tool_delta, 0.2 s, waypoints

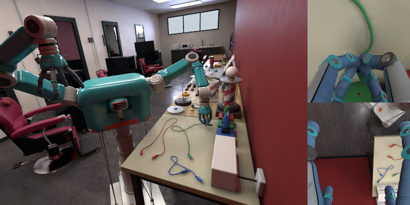R -367 135 568, 0 100 0, 95 0 31, 126, tips 0 -73 123, 72 0 123, 0 72 123, -72 0 123. L 295 537 900, 6 100 -5, -2 5 100, 8, tips 0 10 121, 5 0 120, 0 -12 124, -8 0 123. Base. Camera 574, -4 37 93, 100 9 0

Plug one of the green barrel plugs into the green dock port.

R500500500 L497490501500500500492t500499499i499500499m500511495r507500496 B500500500
